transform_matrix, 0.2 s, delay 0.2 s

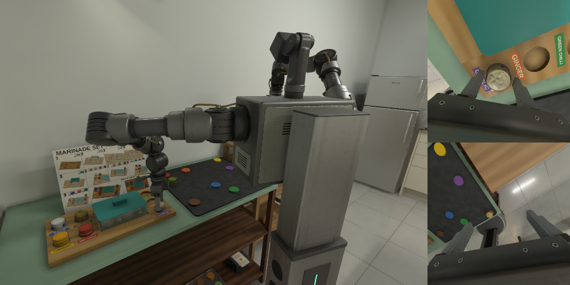R 561 -279 1178, 0 0 -100, 0 -100 0, 110. L 322 444 830, -1 0 -100, 97 -26 0, 60. Base. Camera -565 490 1402, 90 -31 -30, -31 -95 3
right matrix: 1.000 0.000 -0.001 0.561 0.000 -1.000 0.000 -0.279 -0.001 0.000 -1.000 1.178; gripper: 0.110
left matrix: 0.261 0.965 -0.005 0.322 0.965 -0.261 0.000 0.444 -0.002 -0.005 -1.000 0.830; gripper: 0.060
base: 0.000 0.000 0.000

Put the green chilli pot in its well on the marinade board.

right matrix: 1.000 0.000 0.000 0.561 0.000 -1.000 0.001 -0.279 0.000 -0.001 -1.000 1.179
left matrix: 0.261 0.965 -0.003 0.366 0.965 -0.261 0.000 0.427 -0.001 -0.003 -1.000 0.881
